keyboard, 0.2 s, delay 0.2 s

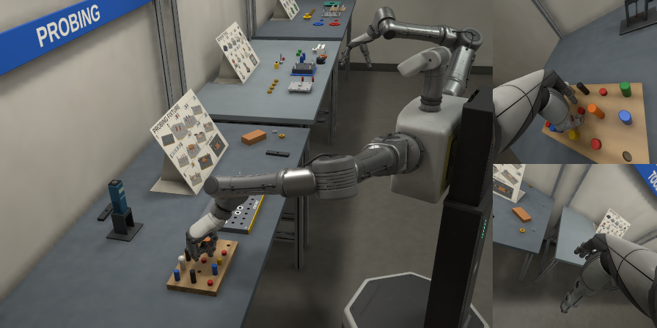R 447 702 2124, 0 100 0, -82 0 58, 104, tips 9 -10 133, 25 112 135, 7 113 135, -11 113 131. L -181 951 1170, 1 100 0, 91 -1 41, 15, tips 15 -28 134, 16 -72 136, 7 -47 80, -11 -43 71. Base. Camera 1000, -3 48 87, 100 5 0

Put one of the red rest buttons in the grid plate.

L> f2 s1 x8 thumb 1 -3 0 index 1 4 0
